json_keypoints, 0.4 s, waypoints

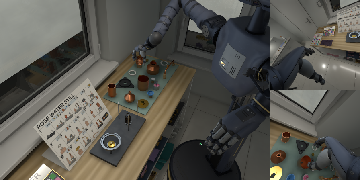R 377 -470 263, 1 0 -100, 41 -91 0, 65, tips 15 7 124, 24 86 126, 6 87 125, -10 40 66, -22 39 59. L 410 351 521, 0 0 -100, -100 0 0, 96, tips 15 12 123, 21 -106 124, 4 -106 125, -13 -107 122, -28 -104 102. Base. Camera 810 645 1077, -26 -70 -66, -94 33 2
{"right": {"points": [375.9, -470.4, 383.4, 359.3, -431.5, 263.4, 394.1, -508.5, 263.4], "thumb": [15.3, 6.9, 124.3], "index": [24.0, 86.4, 125.7], "middle": [6.3, 86.5, 125.4], "ring": [-9.9, 39.9, 65.7], "little": [-21.6, 39.2, 59.4]}, "left": {"points": [410.3, 350.8, 640.6, 352.0, 350.3, 520.7, 468.0, 350.7, 520.5], "thumb": [15.0, 12.0, 123.1], "index": [21.1, -105.7, 124.2], "middle": [4.0, -106.2, 125.3], "ring": [-12.5, -106.9, 121.5], "little": [-28.1, -104.4, 102.2]}, "base": [0.0, 0.0, 0.000]}

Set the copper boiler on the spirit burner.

{"right": {"points": [276.9, -582.8, 376.1, 274.9, -540.6, 256.2, 279.8, -624.7, 256.0], "thumb": [15.4, 7.0, 124.3], "index": [24.0, 86.5, 125.7], "middle": [6.3, 86.6, 125.4], "ring": [-9.9, 39.9, 65.9], "little": [-21.5, 39.2, 59.4]}, "left": {"points": [410.6, 351.3, 640.8, 352.4, 350.8, 520.9, 468.4, 351.2, 520.7]}}
